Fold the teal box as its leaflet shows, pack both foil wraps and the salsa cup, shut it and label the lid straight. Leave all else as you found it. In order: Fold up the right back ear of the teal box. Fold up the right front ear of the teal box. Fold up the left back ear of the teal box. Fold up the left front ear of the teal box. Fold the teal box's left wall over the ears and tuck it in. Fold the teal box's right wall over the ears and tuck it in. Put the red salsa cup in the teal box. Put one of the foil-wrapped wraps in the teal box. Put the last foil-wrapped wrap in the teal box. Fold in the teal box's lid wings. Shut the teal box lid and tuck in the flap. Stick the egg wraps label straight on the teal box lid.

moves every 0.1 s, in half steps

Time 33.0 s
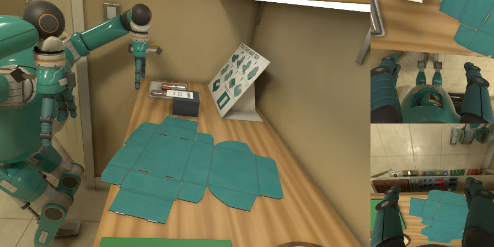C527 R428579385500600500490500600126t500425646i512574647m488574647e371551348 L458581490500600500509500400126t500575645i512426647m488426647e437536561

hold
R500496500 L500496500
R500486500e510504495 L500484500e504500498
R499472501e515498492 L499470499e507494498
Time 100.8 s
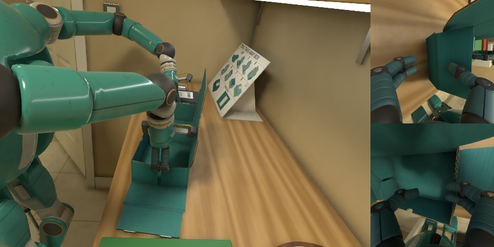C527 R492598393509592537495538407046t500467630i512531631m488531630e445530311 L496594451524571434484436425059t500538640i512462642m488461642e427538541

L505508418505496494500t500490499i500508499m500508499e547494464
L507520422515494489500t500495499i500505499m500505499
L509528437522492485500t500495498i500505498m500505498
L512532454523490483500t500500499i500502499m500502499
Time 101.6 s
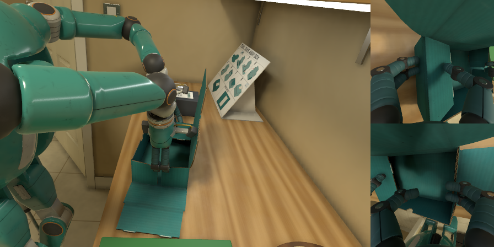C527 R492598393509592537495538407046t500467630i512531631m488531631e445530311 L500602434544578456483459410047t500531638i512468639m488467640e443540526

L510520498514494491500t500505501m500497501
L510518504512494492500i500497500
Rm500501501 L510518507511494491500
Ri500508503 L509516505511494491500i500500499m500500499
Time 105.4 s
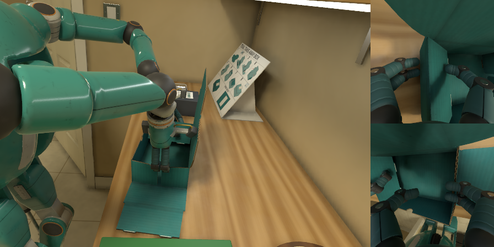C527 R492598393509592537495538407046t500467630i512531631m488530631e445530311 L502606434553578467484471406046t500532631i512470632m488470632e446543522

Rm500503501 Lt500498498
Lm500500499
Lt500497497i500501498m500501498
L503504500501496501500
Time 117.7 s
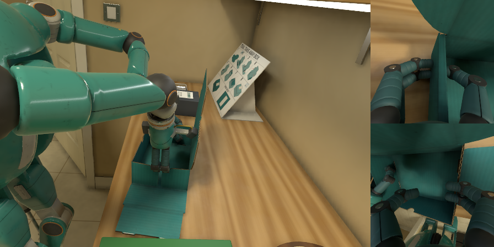C527 R492598392509592538495538408046t500467630i512531630m488531630e445531310 L505611437572568487492490401005t500516628i512495629m488493629e448553516

L498518493515500489500t500487493i500511493m500513493
Ri500505503 L500520492515498489500t500490495i500509494m500510495
Lt500497498i500503498m500503498
Lt500501500i500499500m500498500
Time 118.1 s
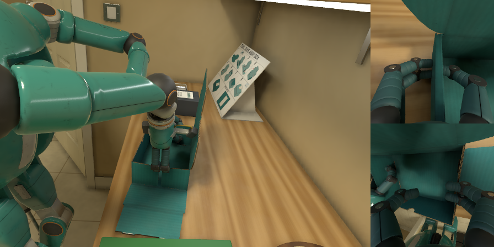C527 R492598393509592538495538408046t500467630i512531630m488531630e445531311 L505611437574566491490497401005t500516628i512494629m488494629e450553514

Lt500502500i500498500m500497500
L498522493t500503500i500497500m500496500
Lt500503500i500496500m500496500
Rm500503502 Lt500503500
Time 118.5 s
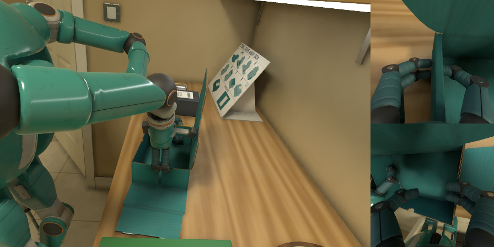C527 R492598393509592538495538408046t500467630i512530630m488531630e445531311 L505611437574567490490497401011t500519628i512492629m488490629e449553514

L498520493507494490500
hold
Ri500506503
Lt500500499
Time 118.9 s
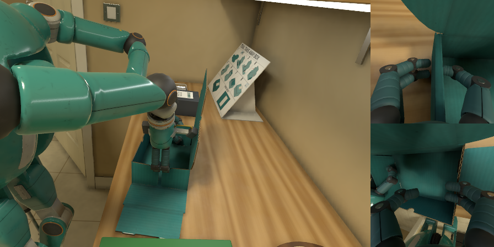C527 R492598393509592538495538408046t500467630i512530631m488530630e445531311 L505611437574566491490497401015t500521628i512489629m488489629e450553514

hold
Rm500504502 L500522492t500503500i500494500m500494500
L500524492511494491500i500492501m500493501
Ri500506503 L501526493517494491500t500502501
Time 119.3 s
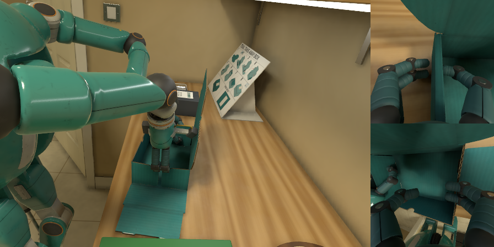C527 R492598393509592538495538408046t500467630i512531631m488531631e445531311 L505611437574567491490498401021t500524628i512486630m488485629e450553513

L501530493519494491500t500501501m500496501
L501532493521492489500t500502502i500496501m500496501
L502532491521492489500t500502501
L502532491519492491500t500502501
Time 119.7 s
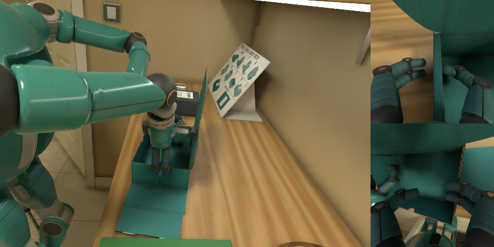C527 R492598393509592538495538408046t500467630i512531631m488531631e445531311 L505611438574567496488508401029t500526630i512480631m488480630e451552511

L502530491519492488500
L502530491521490486500i500499500
L502530489521490486500
Ri500506502 L502530489518490487500t500499500
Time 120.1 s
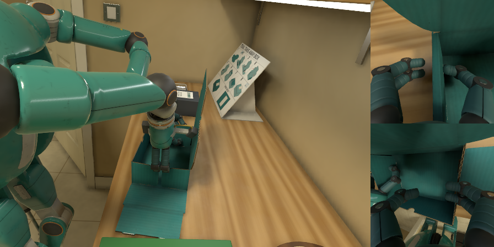C527 R492598393509592538495538408046t500467630i512531631m488531631e445531311 L505611438574567501487515402031t500528630i512479631m488479631e452551509

Lt500498500
L502530489512488487500
Lt500497500
hold
Ri500505502 L502532489511488488500i500504500m500504500
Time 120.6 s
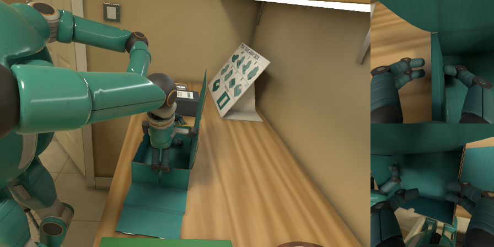C527 R492598393509592538495538408047t500467630i512531631m488531631e445531311 L505611438574567501486517402031t500527631i512479631m488479631e453551508

L501530490510488493500t500497499i500505500m500505500
L501526490507486498500i500505500m500505500
L502522489506486500500t500498499i500505500m500505500
Rm500504502 L502518489506486500500i500505500m500505500
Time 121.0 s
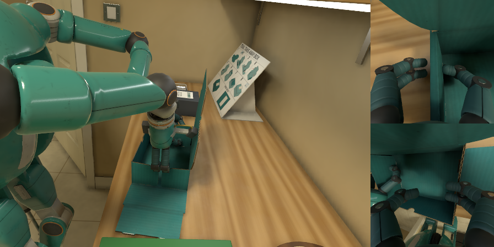C527 R492598393509592538495538408047t500467630i512531631m488531631e445531311 L505611438571571501487515402024t500526630i512484631m488484631e453551508

L501514490506488503500i500505500m500505500
L502512491504488504500i500505500m500505500
Ri500504502 L503508494503490506500i500505500m500505500
L503504497500492506500i500505500m500505500
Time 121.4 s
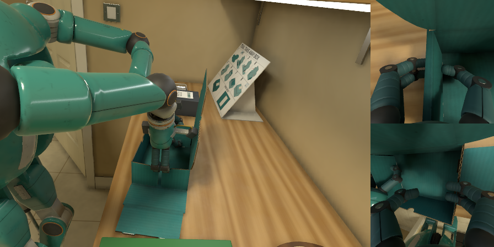C527 R492598392508592538495538408047t500467630i512531631m488531631e445531310 L505612436566575504490514401019t500525630i512489631m488490631e454551506

L501502499489496503500i500501499m500502500
L501502499477498501500t500490497i500505497m500504497
L501504501472498501500t500484493i500510494m500509494
L501504501470500503500t500480490i500513492m500513491
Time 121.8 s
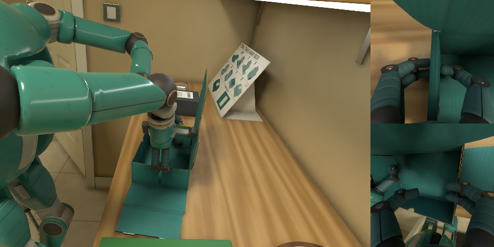C527 R492598392509592538495538408047t500467630i512531631m488531631e445531310 L505612436564576494493499400010t500519628i512491630m488492630e451552511

L500504500469500504500t500487493
L499502499470500503500t500488495i500512494m500515492e476504535
L500502497482500502500
L500502497t500487493m500517491
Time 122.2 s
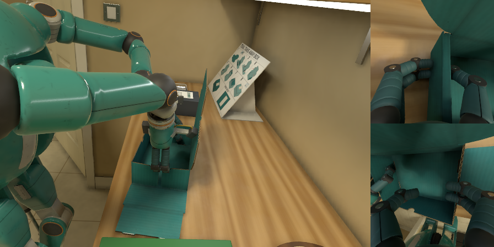C527 R492598393509592538495538408047t500467630i512531631m488531631e445531310 L505612437563575480493480402006t500516629i512494630m488491630e446553518

Rm500503501 L500504497497500500500m500517490
Ri500503502
hold
Rm500502501 L501502496500500500500t500488493i500509494m500514492
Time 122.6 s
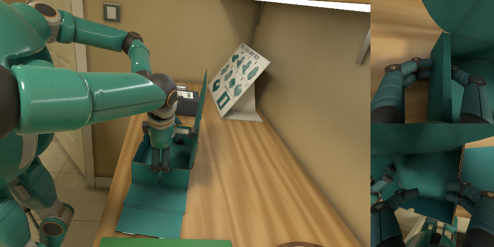C527 R492598393508592538495538408046t500467630i512531631m488531631e445531311 L505612437563575480492480402006t500516629i512495630m488492631e446553519

L501504496505500494500t500490494i500507495m500512493
L501504496511498488500t500492495i500506496m500510494
L501504496515498484500t500494497i500505497m500509495
Ri500505502 L501504496516498482500t500495497i500504497m500508496
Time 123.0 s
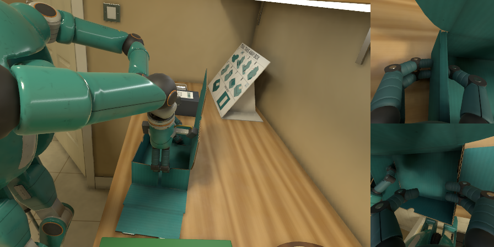C527 R492598392509592538495538408046t500467630i512530631m488531631e445531311 L505612437569571486492489401005t500516629i512494630m488492630e447555516

L501504496516498482500t500496498m500507497
L500508494516498482500i500503498m500507496
L498512493515496487500t500496498m500506497
L498516493515496489500t500495497m500503498
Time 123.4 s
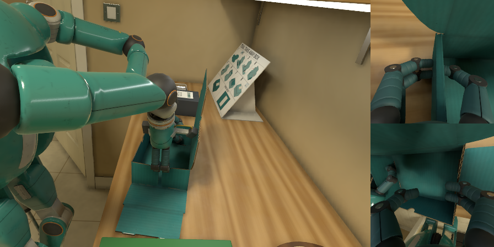C527 R492598393509592538495538408046t500467630i512530631m488531631e445531311 L505611437575566491490498401005t500517629i512495630m488495629e449555514

L498518493517494491500m500503499
L498520493518492489500
Ri500506502m500503502 L498522493517492488500m500502499
L498524490517492488500
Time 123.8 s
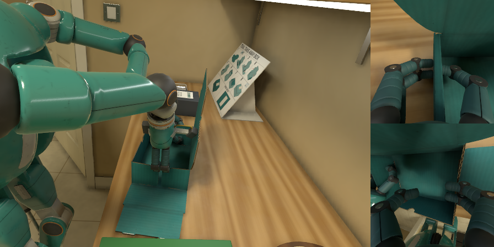C527 R492598393509592538495538408046t500467630i512530631m488530630e445531311 L505611437575566495488505401005t500518629i512495630m488496629e450555512

hold
Rm500504502
Ri500506502
hold
L498524493511488488500t500495498
Rm500505502 L497526494515488487500
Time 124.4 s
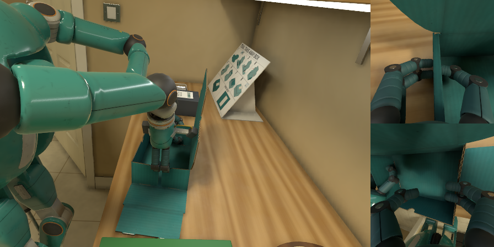C527 R492598393509592538495538408046t500467630i512531630m488530631e445531311 L505611437574567495487507401005t500518629i512495630m488496629e450554512

L497528497518488487500t500496498i500502499
L497530497517488488500t500498499i500501500m500501500
Rm500505502 Lt500500499i500499500m500499500
L498532496t500501500i500497500m500497501
